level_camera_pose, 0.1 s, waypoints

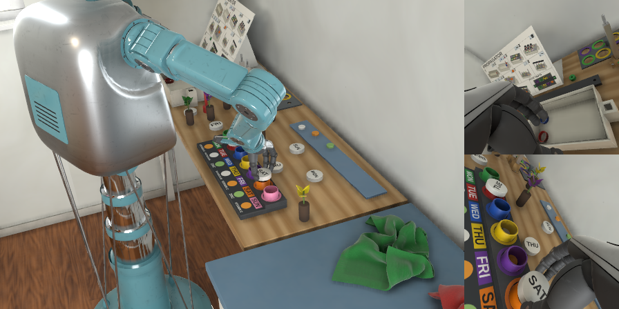R 16 909 1387, 0 100 0, 55 0 84, 44, tips 15 17 124, 21 76 125, 4 76 126. L -353 739 2036, 0 100 0, -66 0 -75, 47, tips 15 -16 125, 21 -78 126, 4 -78 126. Base. Camera 983, -4 52 85, 100 8 0
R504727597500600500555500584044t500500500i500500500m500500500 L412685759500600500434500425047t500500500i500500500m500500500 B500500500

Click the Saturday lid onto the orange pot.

R504727597500600500555500584029t501514498i500491499m500495499 Lt500501500 B500500501
